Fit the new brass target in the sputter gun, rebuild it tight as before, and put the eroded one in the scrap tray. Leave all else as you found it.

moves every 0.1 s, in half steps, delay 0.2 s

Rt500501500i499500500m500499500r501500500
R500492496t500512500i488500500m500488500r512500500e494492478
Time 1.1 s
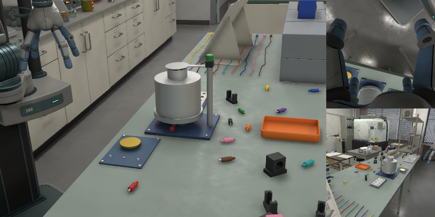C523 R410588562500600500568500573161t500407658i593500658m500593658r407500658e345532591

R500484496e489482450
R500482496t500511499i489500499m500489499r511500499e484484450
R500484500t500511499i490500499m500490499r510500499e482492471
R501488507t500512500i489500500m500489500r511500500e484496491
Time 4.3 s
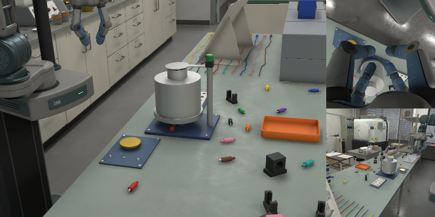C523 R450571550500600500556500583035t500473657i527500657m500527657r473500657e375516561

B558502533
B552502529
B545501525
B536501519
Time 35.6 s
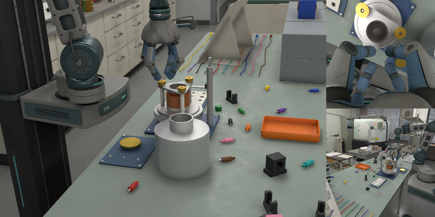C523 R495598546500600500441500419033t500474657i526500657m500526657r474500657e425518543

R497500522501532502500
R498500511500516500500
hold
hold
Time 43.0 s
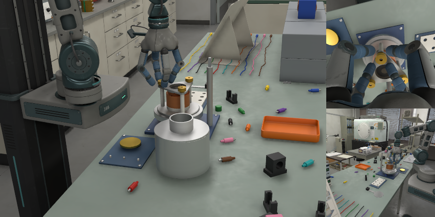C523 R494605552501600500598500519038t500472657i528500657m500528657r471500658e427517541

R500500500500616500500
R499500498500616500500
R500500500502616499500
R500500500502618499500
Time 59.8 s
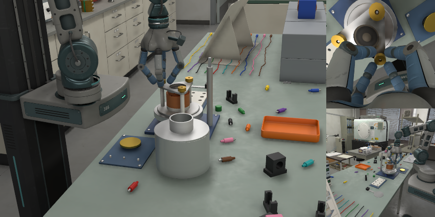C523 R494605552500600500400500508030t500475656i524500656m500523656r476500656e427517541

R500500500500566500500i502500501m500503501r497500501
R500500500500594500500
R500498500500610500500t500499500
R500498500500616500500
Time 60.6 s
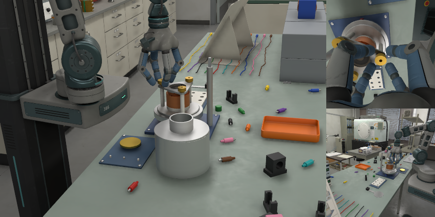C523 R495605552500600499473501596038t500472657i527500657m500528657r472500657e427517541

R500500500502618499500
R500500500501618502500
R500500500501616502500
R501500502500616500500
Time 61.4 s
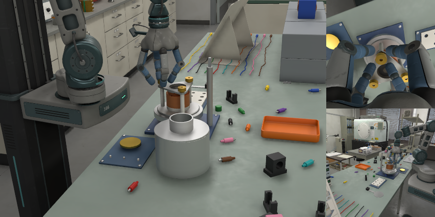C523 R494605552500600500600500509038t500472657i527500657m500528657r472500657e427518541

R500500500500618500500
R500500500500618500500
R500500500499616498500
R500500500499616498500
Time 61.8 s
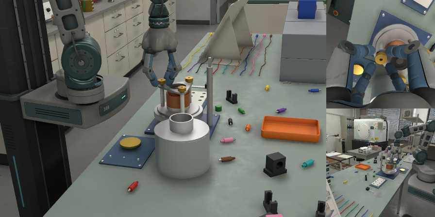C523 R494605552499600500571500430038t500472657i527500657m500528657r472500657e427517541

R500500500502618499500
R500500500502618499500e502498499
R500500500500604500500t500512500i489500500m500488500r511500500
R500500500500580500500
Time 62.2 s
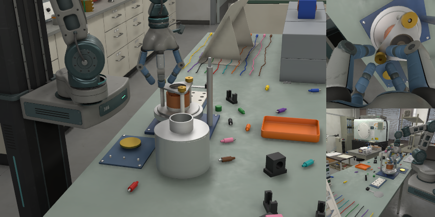C523 R494605552500600500492500400038t500472657i527500657m500528657r472500657e426518542

R501500502500550500500t500511500i489500500m500489500r512500500
R500500500500522500500t500502498i498500498m500497498r503500498
R499500498500494500500t500506494i490500493m500489492r510500493
R499502498500464500500t500511492i482500488m500482488r517500489
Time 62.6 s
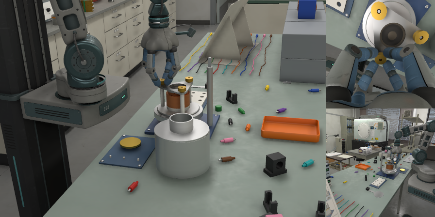C523 R494605552500600500444500417021t500480659i520500658m500520659r480500659e427518541

R500500500500434500500t500512493
R500498500500406500500i483500491m500485491r515500491
R500496500500388500500
R500496500500384500500t500510495
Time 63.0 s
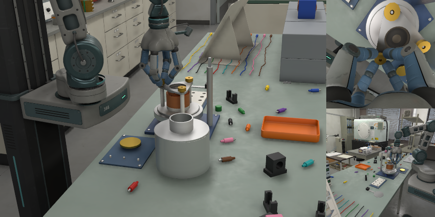C523 R494605552500600500475500403019t500480656i519500656m500518656r481500656e427518541

R500496500500384500500
R499496498500382500500
R499496498500382500500
R497496500500384500500
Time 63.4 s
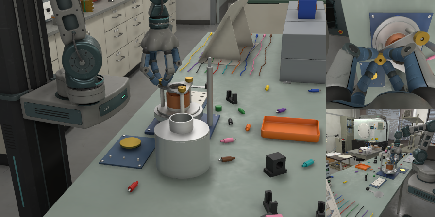C523 R495605552500600500557500418019t500480656i519500656m500518656r481500655e427517541

R497496500500384500500
R497496500498382501500
R499496498498382501500
R499496498498384501500
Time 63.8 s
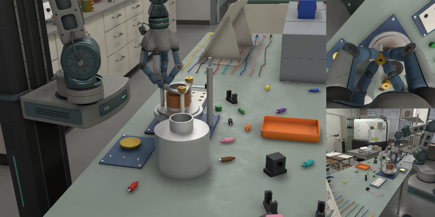C523 R495605552501600500600499491019t500480656i519500656m500519656r481500655e426517541

R499496498500384500500
R499496498500384500500
R499496498500384500500
R499496498498384501500
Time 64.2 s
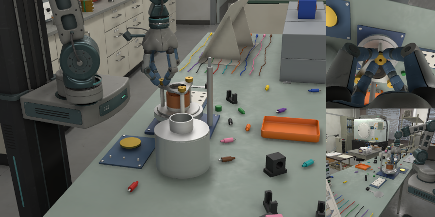C523 R495605552500600500571500570019t500480656i519500656m500519656r481500655e427517541

R498496497498382501500
R498496497500382500500
R498496497500384500500
R499496498500384500500
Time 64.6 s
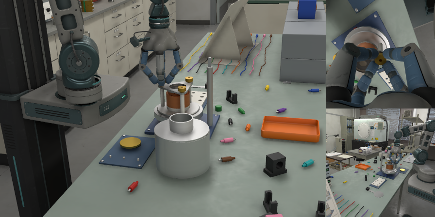C523 R495605552500600500491500600019t500481656i519500656m500519656r481500655e427517541

R499496498500384500500
R499498498500384500500
R499500498500396500500
R500500500500418500500
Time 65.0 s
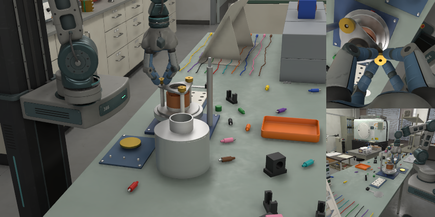C523 R494604552500600500419500558019t500480656i519500656m500518655r481500655e427517541

R500498500499448498500
R500494500499478498500i483499490m501485492r515499492
R500492500
hold
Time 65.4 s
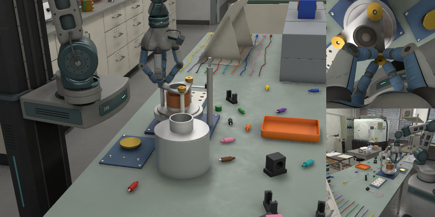C523 R494604552500600500400500510019t500480656i519500656m500518655r481500655e427517540

hold
hold
R498480501500502500500
R500464507500512500500
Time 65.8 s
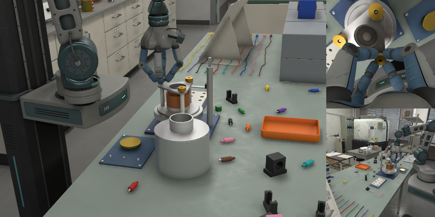C523 R494603552500600499400500510019t500480656i519500655m500518655r481500655e426517540

R500466530500542500500
R499478553501572502500
R499492563501588502500t500509496i483499491m501485493r515499493
R498504566500592500500i483499491m501485493r515499493
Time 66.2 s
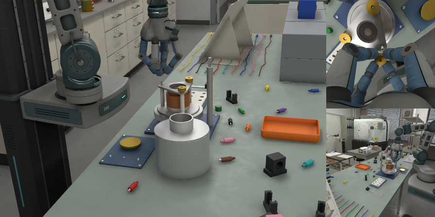C523 R494598556500600500405500531019t500480656i519500655m500518655r481500655e425517540

R498512566500594500500i483499491m501485492r515499492
R498516566500594500500i483499491m501485492r515499492
R498522566502594499500i483499491m501485492r515499492
R497528564503594500500i483499491m501485492r515499492e537492517
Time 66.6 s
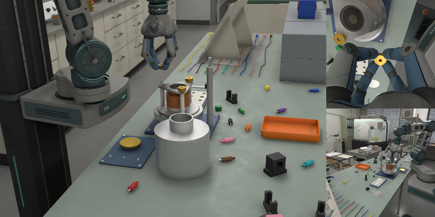C523 R494599571500600499445501584019t500480656i519500655m500518656r481500656e430518539

R497538564503596500500i483499491m501485492r515498492
R496548562502592499500i483498491m501485492r515498492
R500568554502576499500i483498491m501485492r515498492
R500588540501556502500i483498491m501485492r515498492
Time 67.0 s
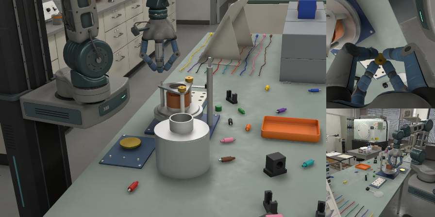C523 R493606584500600499512501599019t500480656i519500655m500518656r481500656e439517542

R497598520503532500500i483498491m501485492r515498492
R499598506502514499500i483498491m501485492r515498492
R500584500i483498491m501485492r515498492
R502566499i483498491m501485492r515498492
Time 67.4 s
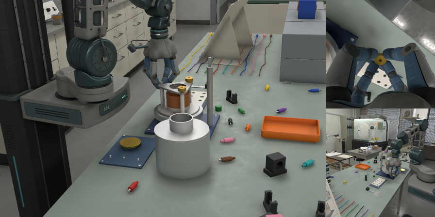C523 R493625592500600499546501589019t500480656i519500655m500518656r481500656e450517551

R500542497i483498491m501485492r516498492
R499524498t500507497i487499493m501489494r512499494
R499510498t500502499i495500498m500496498r504500498
Rt500499500i501500500m500501500r499500500
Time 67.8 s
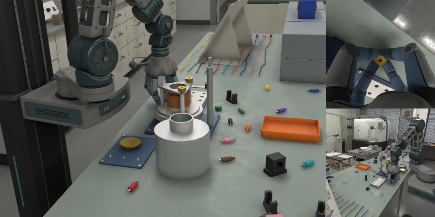C523 R493637592500600500547500589019t500480656i519500655m500518656r481500656e458519558

Rt500497500i503500500m500503500r497500500
R500500500t500497500i503500500m500503500r497500500
hold
Rm500503500r498500500
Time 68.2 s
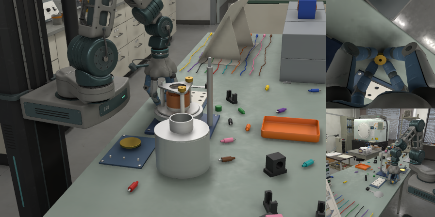C523 R493638592500600500547500589024t500478656i522500656m500521656r479500656e458519559

Rt500498501i503500501m500504501r497500501
Rt500497501i503500501m500504501r496500501
Ri503500501m500503501
Ri503500501m500502501
hold
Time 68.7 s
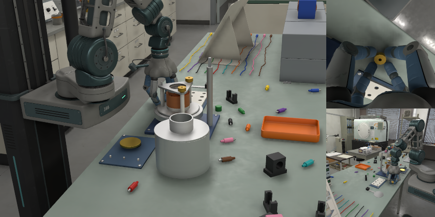C523 R493638592500600500546500589031t500475657i525500656m500525657r475500656e458519559

Rr499500501
R500496500t500499500m500501500
R500476500
R500452500
R500424500
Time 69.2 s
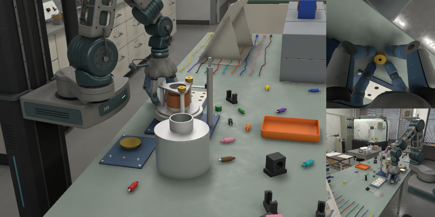C523 R493638592500600500546500589035t500473657i527500657m500527657r473500657e458519559

R502402499500504500500
R506394491501526502500
R511400482500552503500i499500500m500499500r501500499
R517422473498576501500t500501500r501500500
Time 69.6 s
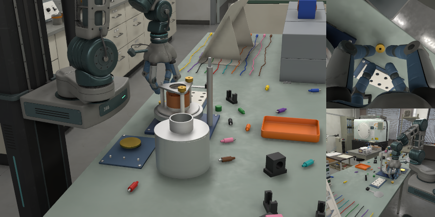C523 R493622592501600500547500588036t500472657i527500657m500527657r473500658e450517551

R522446469498592501500
R522464466500598500500
R522474466500598500500
R521478467500598500500i501500500
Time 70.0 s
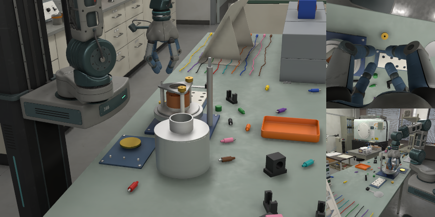C523 R497605587500600500585500553035t500473657i527500657m500527657r473500657e443516545

R522482466500600500500
R522486466500602500500
R522488466500602500500
R521490465498600501500
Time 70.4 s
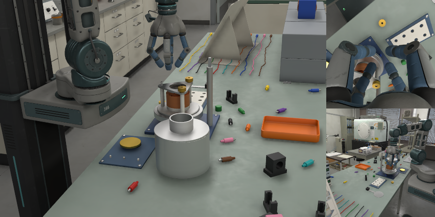C523 R501600579500600500598500482034t500473657i527500657m500527657r473500658e441516544

R521494465500600500500
R522498466500602500500
R522498466499602498500
R522496466499600498500
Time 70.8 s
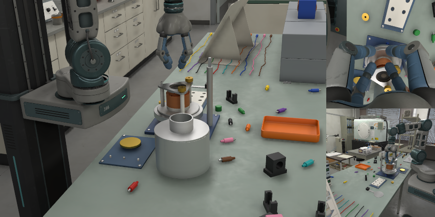C523 R506598572500600500559500419034t500473657i527500657m500527657r473500658e441516544

R522498466500600500500
R521498465500602500500
R521498467500600500500e514504495
R519498471499590498500e512506493
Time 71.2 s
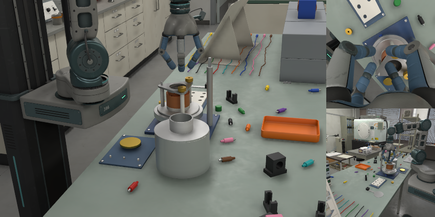C523 R511598564500600500488500401034t500473657i527500657m500527657r473500658e443516545

R514500475499572498500
R511500487500542500500
hold
R499498498
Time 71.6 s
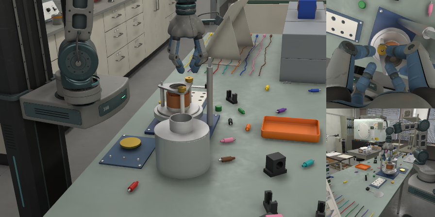C523 R515597558500600500429500429034t500473657i527500657m500527657r473500658e446517544

hold
R501502502500502500500
R500516500500514500500
R500530500500524500500
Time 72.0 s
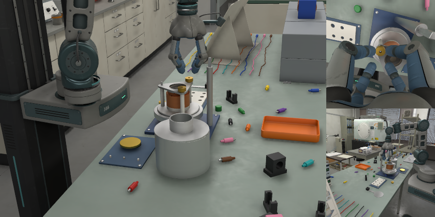C523 R515597557500600500425500434034t500473657i527500657m500527657r473500658e446517544

R500536500500528500500
R500534500499528498500
R500520500499518498500
R500506500
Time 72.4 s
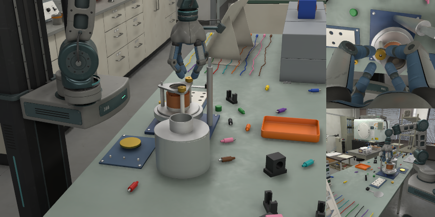C523 R515602557500600500416500446034t500473657i527500657m500527657r473500658e447518544

hold
Rt500505500i494500500m500494500r506500500
Rt500511500i488500500m500488500r512500500
Rt500511500i488500500
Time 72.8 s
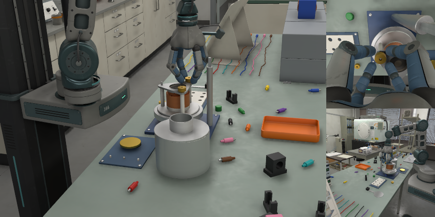C523 R515605557500600500412500453034t500474657i527500657m500526657r474500658e448518544

Rt500504498i493500497m500493497r508500496
Rt500510493i483500490m500483490r518500489
Rt500518488i472500481m500472481r529500480
Rt500519489i471500481m500472481r530500481
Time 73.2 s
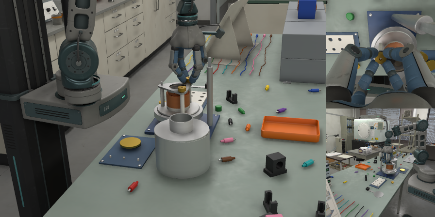C523 R515605557500600500412500453020t500480658i520500658m500519658r481500658e448518544

Rr529500481
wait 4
R500496500
hold
hold
R499496498500476500500
R499496498500448500500
R500496500500418500500
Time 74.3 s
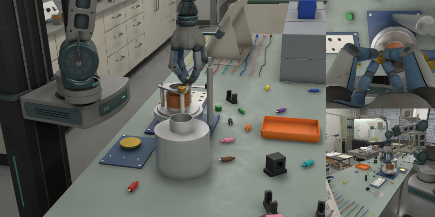C523 R515605557500600500413500451018t500481656i519500657m500518656r482500657e448518545

R500496500500394500500
R500496500500384500500
R500496500500382500500
R500496500500380500500
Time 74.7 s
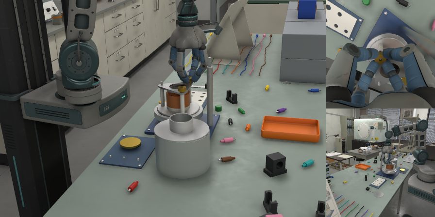C523 R515605557500600500461500408018t500481656i519500657m500518656r482500657e448518545

R498496501500380500500
R498496501500382500500
R498496501500382500500
R498496501498382501500
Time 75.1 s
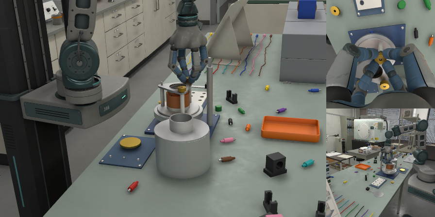C523 R516605557501600500547500412018t500481656i519500657m500518656r482500657e448518544

R497496500498382501500
R497496500500380500500
R497496500501380502500
R497496500498382501500
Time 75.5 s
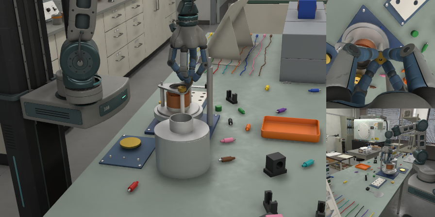C523 R516605557500600500598500479018t500481656i519500657m500518656r482500657e448517545

R497496500498382501500
R497496500500382500500
R497496500500382500500
R497496500500382500500
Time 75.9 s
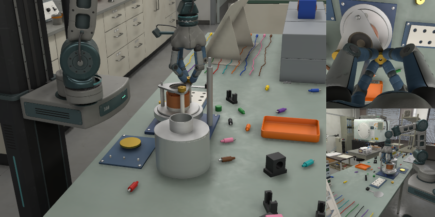C523 R516605557500600500578500563018t500481656i519500657m500518656r482500657e448517545

R497496500498382501500
R497496500498382501500
R497496500500382500500t500517491i472499481r529499481
R499494498500382500500
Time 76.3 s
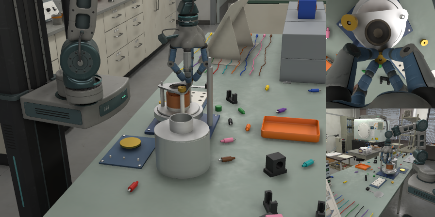C523 R516605558500600500501500600018t500481656i519500657m500518656r482500657e448517545

R499494498500382500500
R499496498500382500500
R499496498499384498500i472499481r529499481
R499494498499406498500i472499482r529499481
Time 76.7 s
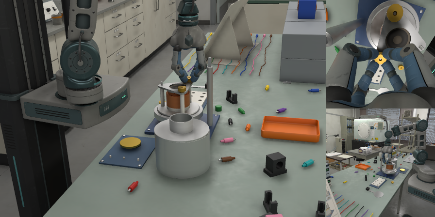C523 R516605558500600500424499565018t500481656i519500656m500518656r482500657e448517545

R499494498500432500500t500513493i478499487m500479487r523499486
R499496498500462500500t500505498i492500496m500492496r508500496
R499496498500486500500t500499500i501500500m500501500r499500500
Rt500497500i503500500m500503500r497500500
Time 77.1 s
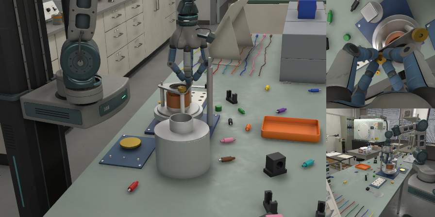C523 R515605557500600500400500508019t500481656i519500656m500518656r482500657e448517545

Rt500495500i505500500m500505500r496500500
Rt500493500i507500500m500508500r492500499
Rr493500500
Rt500497501i504500501m500505501r495500500
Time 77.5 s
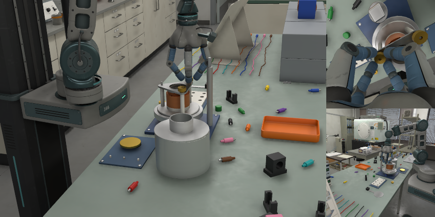C523 R515605557500600500400500505027t500476656i523500657m500522657r477500657e448517545

hold
hold
R501502502i501500500
hold
hold
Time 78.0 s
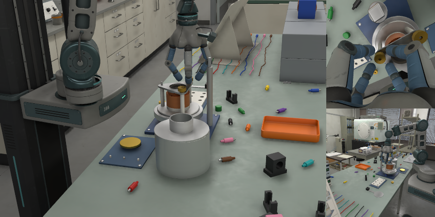C523 R515605557500600500400500505038t500472657i528500658m500528658r471500657e448517545

hold
R499500498500524500500
R499500498500552500500
R500500500500582500500
R500500500500604500500e498504497
